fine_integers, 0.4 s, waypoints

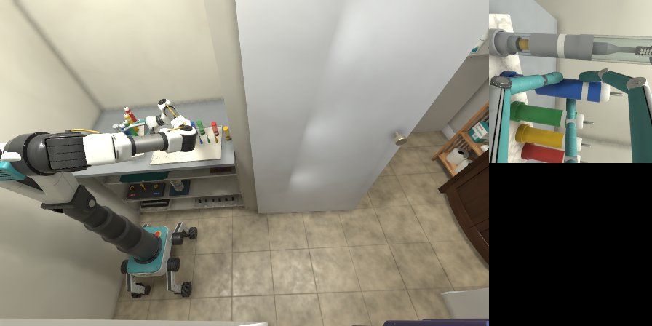R 493 -29 143, -16 97 -19, 44 24 86, 32, tips 0 -19 199, 17 11 198, -23 14 203. Base. Camera -407 -776 998, 59 6 -81, -2 -100 -9
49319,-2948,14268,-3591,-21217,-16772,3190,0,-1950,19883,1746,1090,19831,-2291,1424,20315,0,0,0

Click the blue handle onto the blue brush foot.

49355,-2954,12010,-3573,-21332,-16737,1745,0,-1137,19709,810,967,19614,-467,247,19764,1,-3,-1
